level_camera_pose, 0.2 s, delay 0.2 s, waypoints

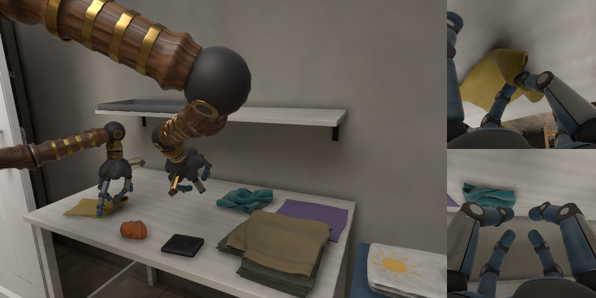R -111 384 1014, 21 74 64, -51 -47 71, 40, tips 0 -30 179, 30 0 179, 0 30 179, -30 0 179. L -451 492 1127, -10 100 2, 98 10 -20, 5, tips 0 1 177, 116 0 177, 0 -24 177, -115 0 177. Base. Camera 545, -1 25 97, 100 3 0
R472596504521574564449453571040t500500500i500500500m500500500r500500500 L387623532490600502598510480005t500500500i500500500m500500500r500500500 B500500500

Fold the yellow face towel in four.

L386622532493600501598507480000t500489493m500516492
